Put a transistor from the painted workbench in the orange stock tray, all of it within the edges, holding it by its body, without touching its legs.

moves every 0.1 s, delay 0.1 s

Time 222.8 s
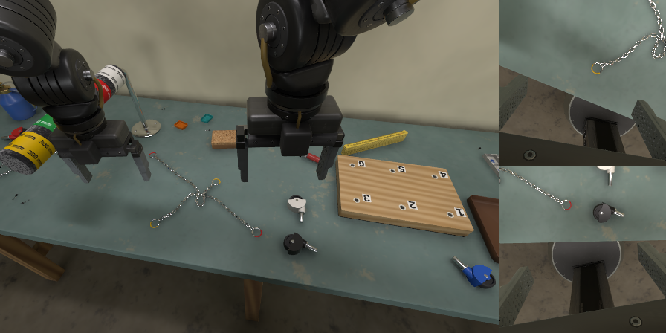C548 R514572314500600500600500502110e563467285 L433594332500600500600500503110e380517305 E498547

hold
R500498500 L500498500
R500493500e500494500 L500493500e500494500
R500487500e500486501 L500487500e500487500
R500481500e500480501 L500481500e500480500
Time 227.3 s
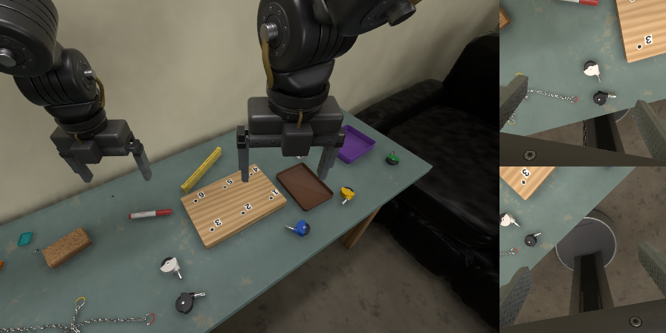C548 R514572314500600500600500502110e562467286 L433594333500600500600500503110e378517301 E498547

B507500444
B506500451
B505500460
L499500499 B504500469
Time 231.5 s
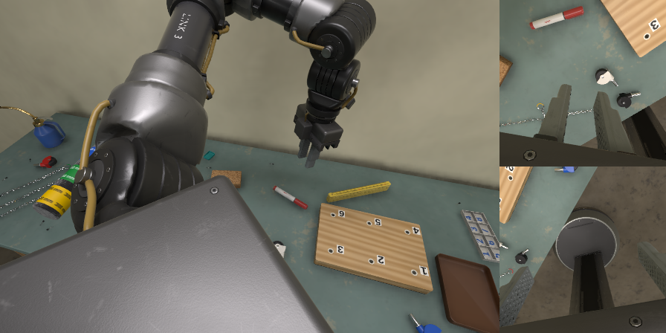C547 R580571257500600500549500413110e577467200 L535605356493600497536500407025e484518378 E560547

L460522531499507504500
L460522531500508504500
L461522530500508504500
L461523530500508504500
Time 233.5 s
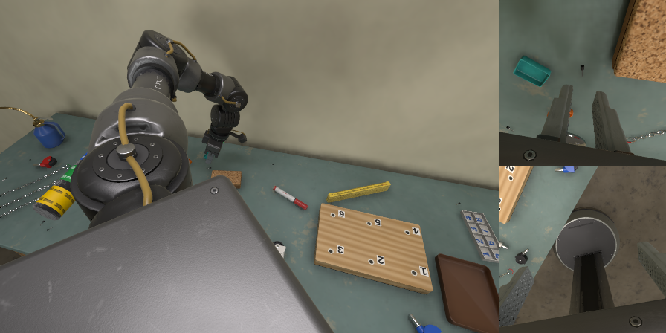C547 R580572257500600500549500413110e577467200 L463662413466594505484500401022e452556382 E560547

hold
L501500500500501500500
hold
L501502500500497500500
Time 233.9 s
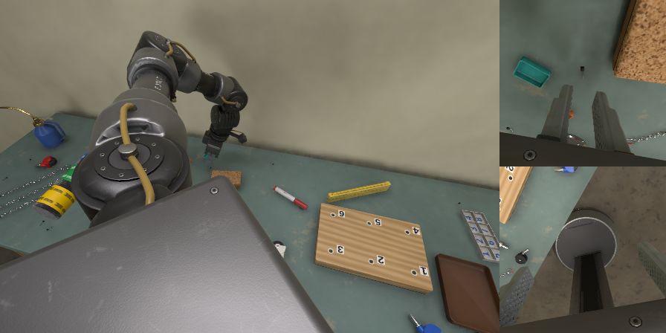C547 R580571258500600500549500413110e577467200 L464662413466594506484500401022e452556382 E560547

L501506501500491500500
L501511502500488500500
L500516502500487500500
L497518502500489500500
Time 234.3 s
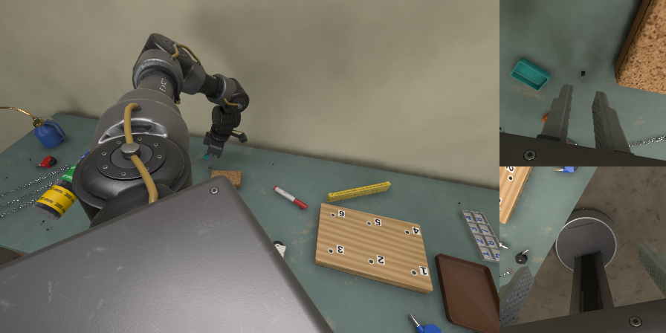C547 R580571258500600500549500413110e577467200 L464665414466594502494500400022e455558383 E560547

L495518501500494500500
L495514500
L496510499
L498505500
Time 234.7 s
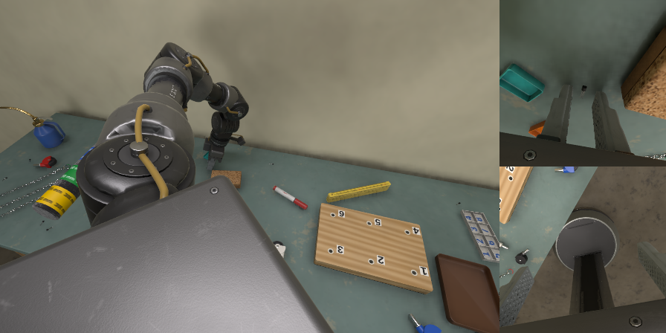C547 R580572257500600500549500413110e577467200 L463671414465594498504500400022e459563383 E560547

L500502500
hold
hold
L500500500500500500484
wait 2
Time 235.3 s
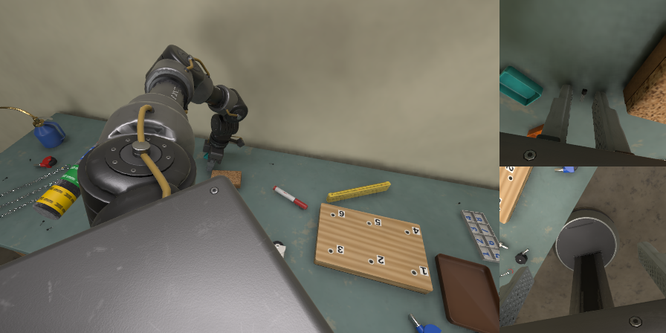C547 R580572258500600500549500413110e577467200 L462673414466594499504500400022e459564383 E560547

hold
hold
hold
hold
hold
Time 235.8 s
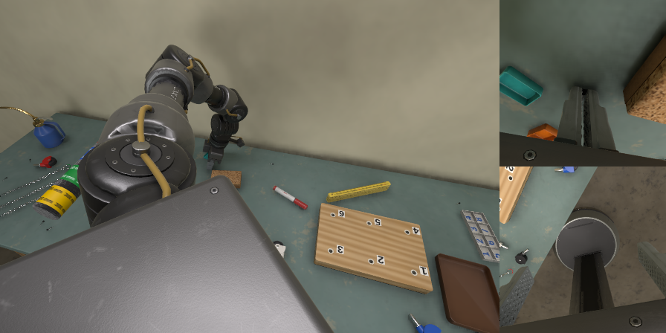C547 R580572257500600500549500413110e577467200 L462673414466594499504500400004e459564383 E560547

L496490500500493500500
L491480502500485500500
L481477506500478500500
L473481510500473500500
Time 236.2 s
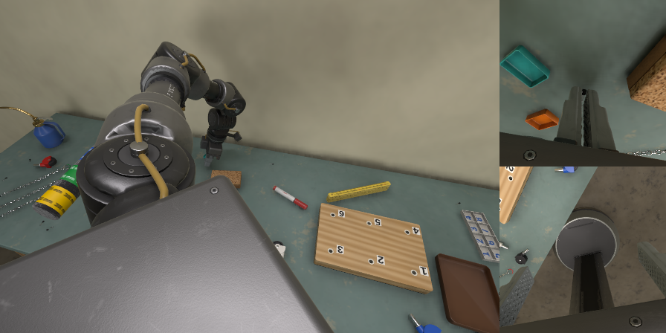C547 R580572257500600500549500413110e577467200 L459668415466594494518500402004e457562383 E560547

L468488512500471500500
L466495513500470500500
L469502512500473500497
L474507510500476500503e526533497
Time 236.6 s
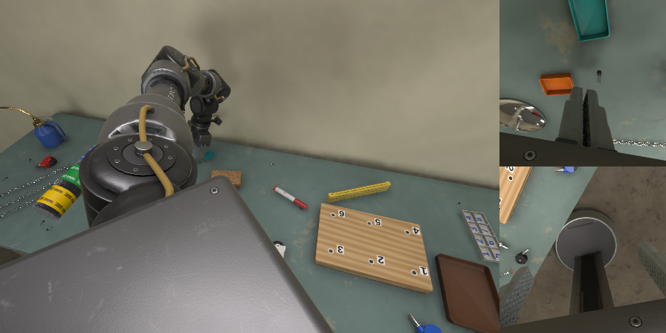C547 R580571257500600500549500413110e577467200 L446664420472594480557500418003e457564382 E560547

L485505506500486500500e519524497
Le507510498
hold
hold
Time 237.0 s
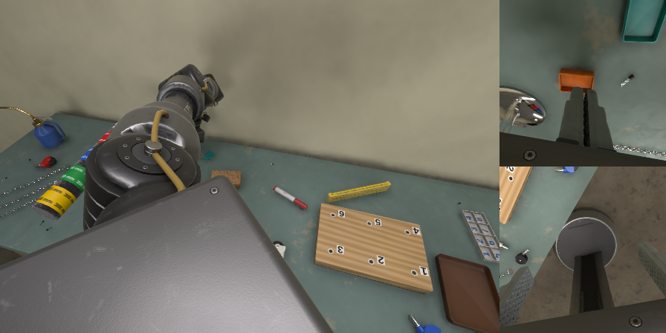C547 R580571257500600500549500413110e577467200 L441666422476594475570499429002e464573381 E560547

hold
hold
L508499494500506500520
L517497488500513500500
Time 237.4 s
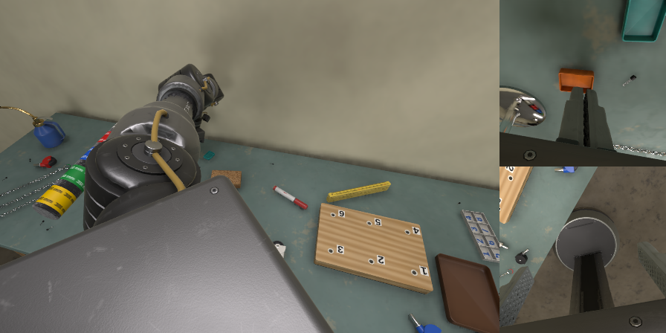C547 R580571257500600500549500413110e577467200 L441666422476594476570500428002e464573381 E560547

L524497484500519500500
L527501483500521500500
L522507487500519500500
L513511492500513500500
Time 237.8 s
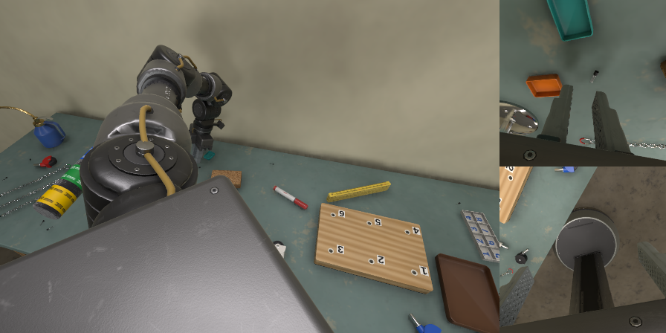C547 R580571258500600500549500413110e577467200 L451666416470594484548500412022e455563382 E560547

L506508497500507500500
L502503499
hold
hold
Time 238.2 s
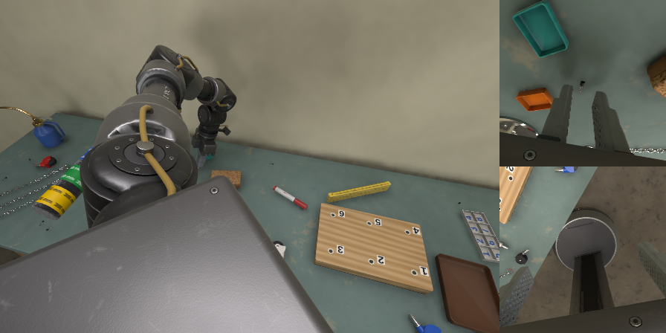C547 R580571257500600500549500413110e577467200 L453668414468594487539500408022e454563382 E560547

hold
hold
L498504500
L496508500
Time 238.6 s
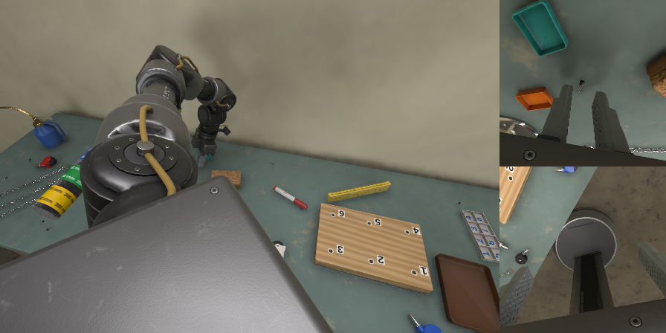C547 R580571258500600500549500413110e577467200 L453668414469594487539500408022e454563382 E560547

L495510499
L496509499
L497507499
L499504500
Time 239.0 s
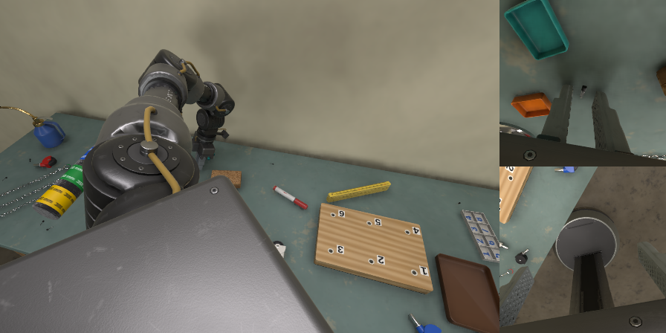C547 R580571257500600500549500413110e577467200 L451673414468594486539500408022e455566382 E560547

L499502499
hold
hold
L499500500500500500484
hold
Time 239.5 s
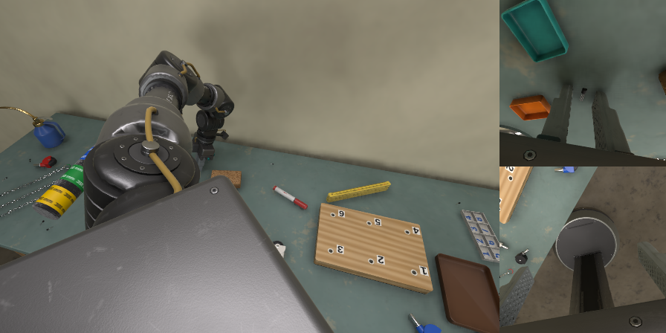C547 R580571258500600500549500413110e577467200 L451673414469594487539500408022e455566382 E560547

hold
hold
hold
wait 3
L499492500500496500500
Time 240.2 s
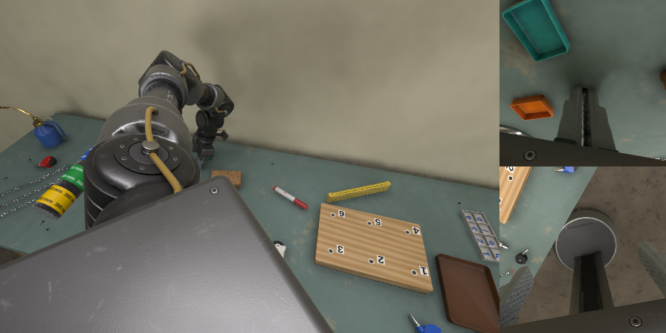C547 R580571257500600500549500413110e577467200 L451673414469594487539500408004e455566382 E560547

L497484502500491500500
L492481506500487500500
L487484509500484500500
L483489511500483500500
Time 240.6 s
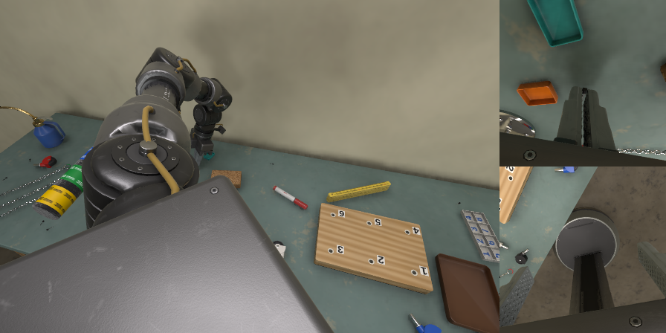C547 R580571257500600500549500413110e577467200 L450669415470594484547500412004e454564382 E560547

L481495512500482500500
L480502513500482501500e530528498
L483507513500483501500e535541494
L490509511501487500500e523539491
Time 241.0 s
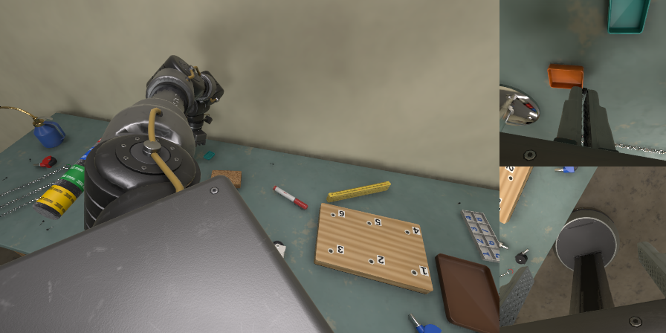C547 R580571258500600500549500413110e577467200 L442666420476594476570500429004e461571382 E560547

L496509506501491500500e508527492
L498506501500495500500
L500502499500498500500
L500500500
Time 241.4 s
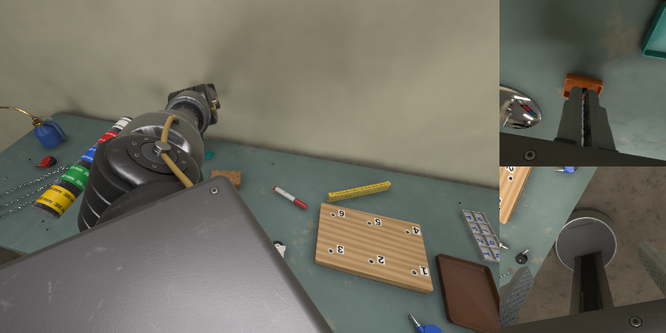C547 R580571257500600500549500413110e577467200 L439669423479594472580500440004e467582378 E560547

hold
hold
L499501499
L497502499
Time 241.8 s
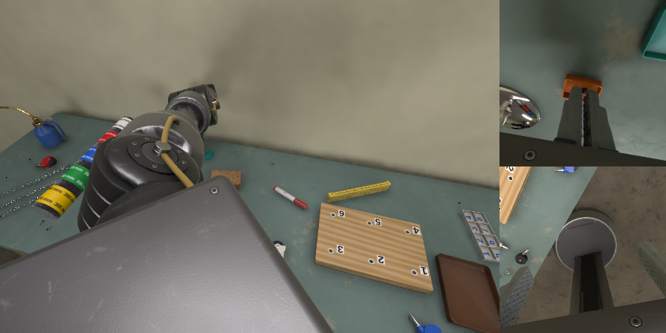C547 R580571257500600500549500413110e577467200 L439669423479594473580500440004e467582379 E560547

L497505498
L498507498
L499507498
L499505498500500499500
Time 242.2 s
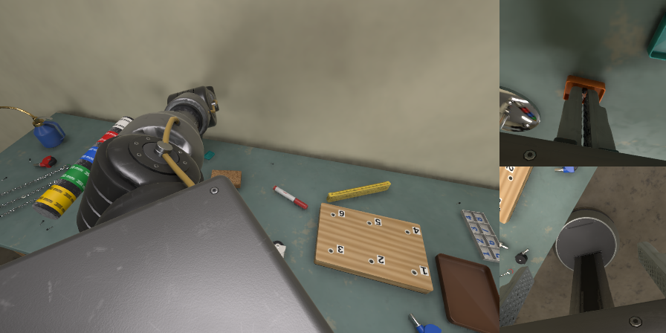C547 R580571258500600500549500413110e577467200 L438671422479594473580500440004e467584378 E560547

hold
hold
hold
L500500500500500500506
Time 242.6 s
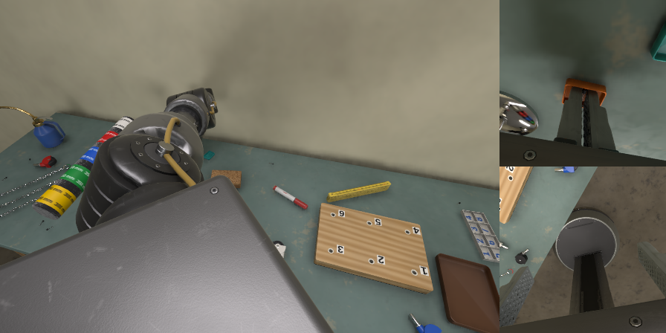C547 R580571257500600500549500413110e577467200 L438673422480594473580500440004e466584378 E560547

hold
hold
hold
L501497501
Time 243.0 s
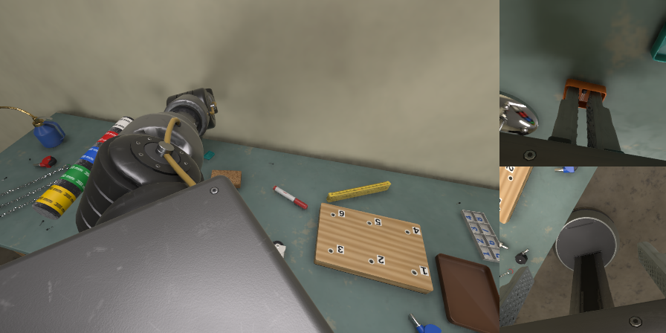C547 R580571257500600500549500413110e577467200 L438673422480594473580500440010e466584378 E560547

L502494502
L503489503
L503483504
L503483504
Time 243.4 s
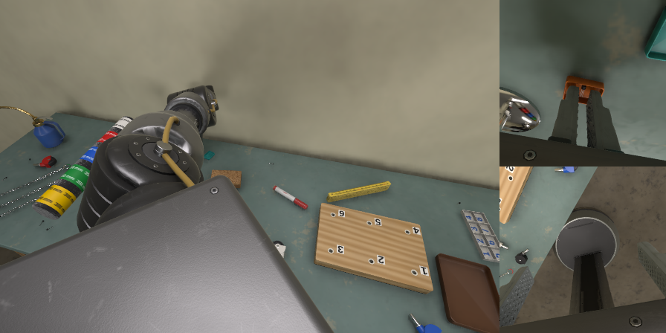C547 R580571257500600500549500413110e577467200 L438669423480594473580500440010e466583378 E560547

hold
hold
hold
hold
L501487496500500500540
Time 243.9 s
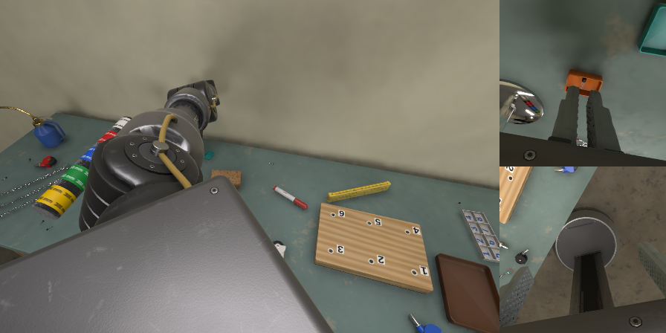C547 R580571257500600500549500413110e577467200 L439666424480594473580500440010e467581379 E560547

L502475491501500500540e492473508
L503466487500499500540e472454509
L503461485499500501540e454444507
L503462487499501500540e455452500
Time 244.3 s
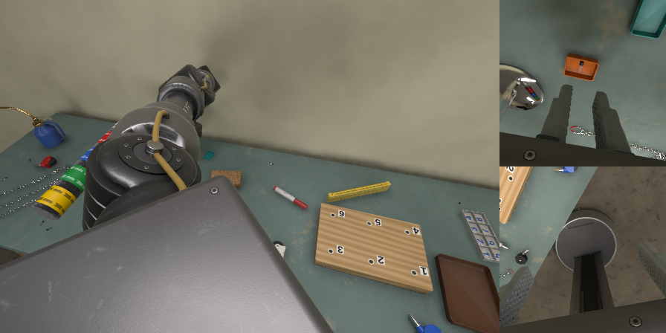C547 R580571257500600500549500413110e577467200 L439660422480594474580500440023e462570382 E560547

L503469489500501500540e466467496
L502481492499500500540e483482496
L502491496499500500537
hold
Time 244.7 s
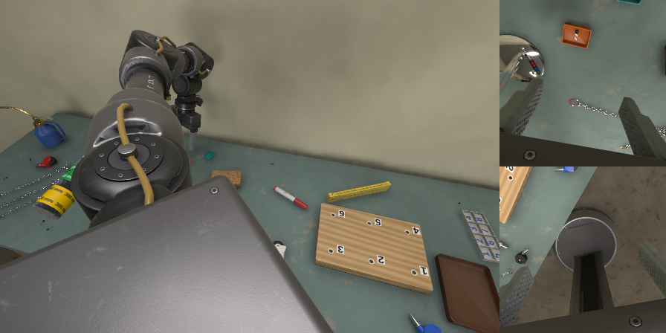C547 R580571258500600500549500413110e577467200 L441646417479594474580501440081e447555381 E560547

hold
hold
hold
hold
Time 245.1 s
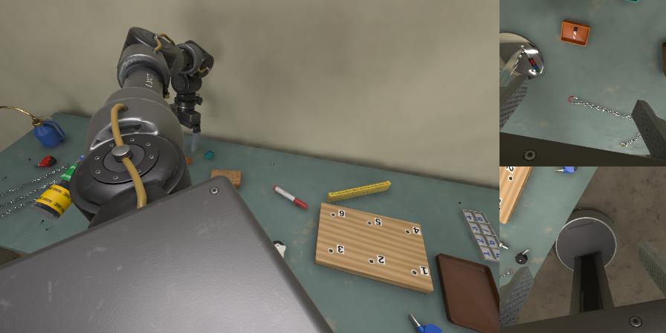C547 R580571257500600500549500413110e577467200 L441645417479594473580500440110e447554381 E560547

hold
L500500500
hold
hold
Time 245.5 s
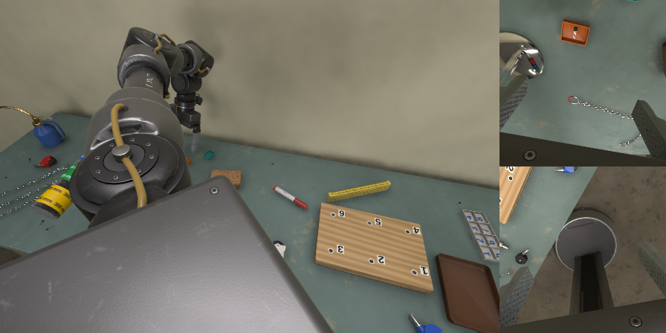C547 R580571257500600500549500413110e577467200 L441645417479594473580500440110e447554381 E560547

hold
hold
hold
hold
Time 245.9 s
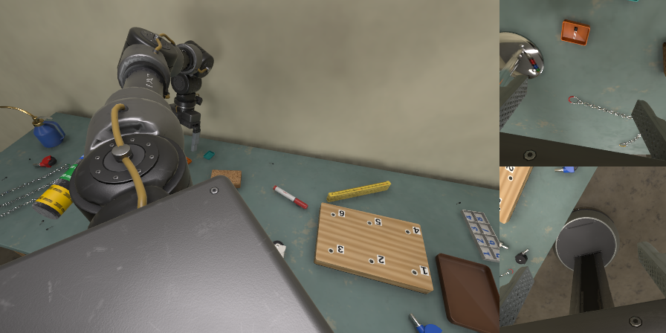C547 R580571257500600500549500413110e577467200 L441645417479594473580500440110e447554381 E560547

hold
hold
hold
hold
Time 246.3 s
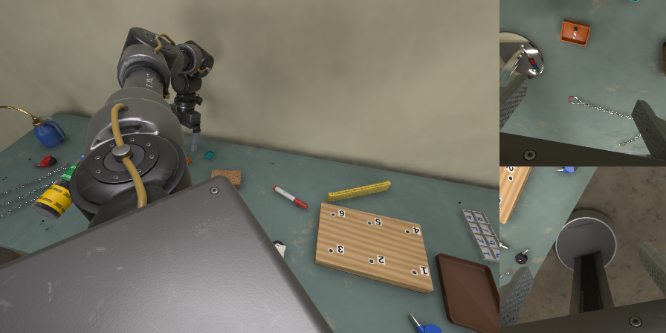C547 R580571257500600500549500413110e577467200 L441645417479594473580500440110e447554381 E560547

done
